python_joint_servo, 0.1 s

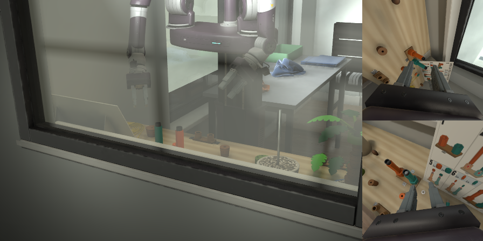R joints -2 24 74 71 122 31 16, 461 -78 203, 43 45 -78, 72 -69 0, 32. L joints 45 -9 90 99 -71 -48 -89, 334 242 275, 67 -32 -67, 61 -28 74, 46. Torso joints 974. Base. Camera 1724 1156 766, -73 -59 -34, -62 78 -3
right.servo_j([-0.029, 0.418, 1.288, 1.238, 2.136, 0.547, 0.273])
right.gripper.move(0.032)
left.servo_j([0.786, -0.160, 1.572, 1.722, -1.234, -0.835, -1.560])
left.gripper.move(0.046)
torso.move(0.974)
base.move(0.000, 0.000, 0.000)

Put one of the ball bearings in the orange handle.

right.servo_j([-0.028, 0.418, 1.287, 1.237, 2.134, 0.547, 0.274])
left.servo_j([0.785, -0.163, 1.573, 1.723, -1.231, -0.836, -1.561])
base.move(0.001, 0.017, -0.082)
